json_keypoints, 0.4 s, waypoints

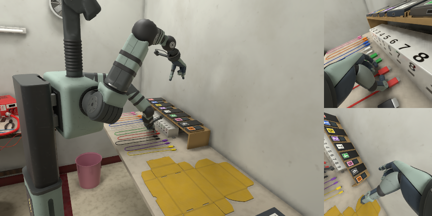R 553 -101 427, 0 0 -100, 100 0 0, 61, tips 13 -11 103, 13 89 104, 5 37 62, -9 33 55. L 615 123 9, 48 -13 -87, -26 -96 0, 16, tips 14 -19 91, 14 -60 91, 5 -37 62, -8 -34 55. Base. Camera -264 -859 647, 65 68 -33, 74 -67 8
{"right": {"points": [553.1, -101.1, 546.5, 512.5, -101.1, 426.6, 593.2, -101.1, 426.4], "thumb": [12.7, -10.6, 103.2], "index": [13.0, 88.8, 103.9], "middle": [5.3, 36.6, 62.4], "ring": [-8.6, 33.3, 55.4]}, "left": {"points": [558.1, 138.4, 113.1, 610.4, 105.3, 8.7, 620.1, 140.4, 8.8], "thumb": [13.7, -19.1, 90.7], "index": [14.1, -59.7, 91.4], "middle": [5.2, -36.5, 62.4], "ring": [-8.3, -33.8, 55.2]}, "base": [0.0, 0.0, 0.000]}

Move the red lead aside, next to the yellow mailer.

{"right": {"points": [553.0, -101.2, 546.6, 512.3, -101.2, 426.7, 593.1, -101.1, 426.5], "thumb": [12.5, -10.3, 103.3], "index": [13.8, 89.0, 104.3], "middle": [5.3, 36.6, 62.3], "ring": [-8.6, 33.3, 55.3]}, "left": {"points": [558.4, 137.6, 104.0, 610.8, 104.5, -0.4, 620.4, 139.5, -0.3], "thumb": [14.0, -19.5, 90.2], "index": [14.2, -59.7, 91.4], "middle": [5.2, -36.5, 62.5], "ring": [-8.3, -33.8, 55.3]}}
